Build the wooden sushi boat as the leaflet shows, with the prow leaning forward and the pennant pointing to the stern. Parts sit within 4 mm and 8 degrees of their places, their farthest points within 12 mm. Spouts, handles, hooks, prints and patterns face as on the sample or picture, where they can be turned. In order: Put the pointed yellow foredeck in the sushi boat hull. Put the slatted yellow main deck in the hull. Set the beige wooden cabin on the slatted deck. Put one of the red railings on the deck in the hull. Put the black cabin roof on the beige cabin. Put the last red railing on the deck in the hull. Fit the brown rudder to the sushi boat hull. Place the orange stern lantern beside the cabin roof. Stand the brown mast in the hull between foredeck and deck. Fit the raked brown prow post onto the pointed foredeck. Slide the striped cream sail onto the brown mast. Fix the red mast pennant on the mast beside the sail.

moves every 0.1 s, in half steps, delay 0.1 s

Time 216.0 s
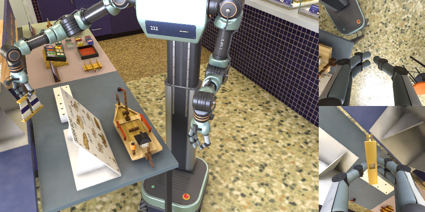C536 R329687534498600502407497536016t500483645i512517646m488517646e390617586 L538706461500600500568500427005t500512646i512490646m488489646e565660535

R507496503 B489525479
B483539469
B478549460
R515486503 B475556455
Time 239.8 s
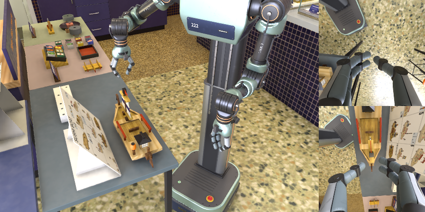C536 R452663547496600499410496457031t500476645i512523646m488524646e458625624 L560706458500600500546500411005t500512646i512490646m488489646e605660522

hold
hold
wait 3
R504500501
hold
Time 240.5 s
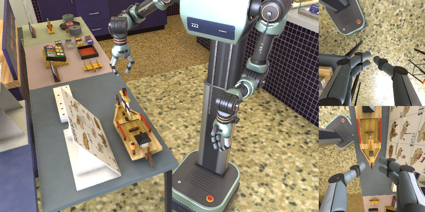C536 R452663547496600499410496457031t500476645i512523646m488524646e458624624 L560706458500600500546500411005t500512646i512490646m488489646e605660522

hold
hold
hold
hold
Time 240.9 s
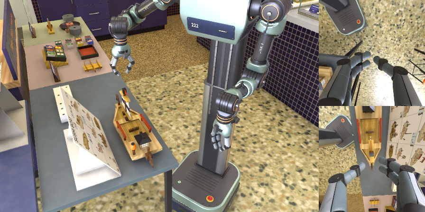C536 R452663547496600499410496457031t500476645i512523646m488524646e458624624 L560706458500600500546500411005t500512646i512490646m488489646e605660522

hold
hold
hold
hold
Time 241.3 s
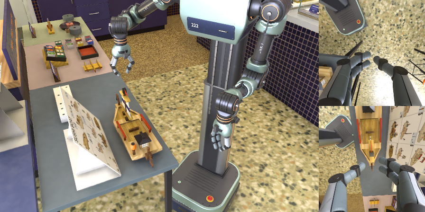C536 R452663547496600499410496457031t500476645i512523646m488524646e458624624 L560706458500600500546500411005t500512646i512490646m488489646e605660522

done
